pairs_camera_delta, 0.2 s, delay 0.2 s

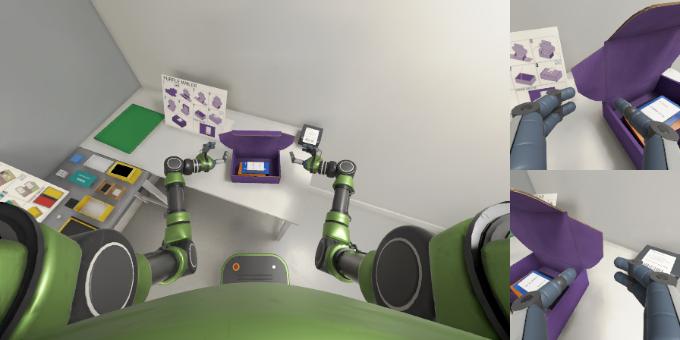R 211 -92 889, -42 -56 71, 90 -39 22, 54, tips 0 -36 145, 12 35 147, -12 35 147. L -174 -99 888, 41 -57 72, 86 51 -8, 55, tips 0 37 145, 12 -36 146, -12 -35 147. Base. Head 0 60. Camera 906, 0 -50 -87

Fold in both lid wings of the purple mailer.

R: position x=+0 y=+0 z=+0 grip=+1 thumb thumb_x=+0 thumb_y=+0 thumb_z=+0 index index_x=+0 index_y=+0 index_z=+0 middle middle_x=+0 middle_y=+1 middle_z=+0 | L: position x=-7 y=-1 z=+2 rotation rx=-1.4 ry=+1.8 rz=-1.0 grip=+1 thumb thumb_x=+0 thumb_y=+1 thumb_z=+0 index index_x=+0 index_y=+0 index_z=+0 middle middle_x=+0 middle_y=+1 middle_z=+0
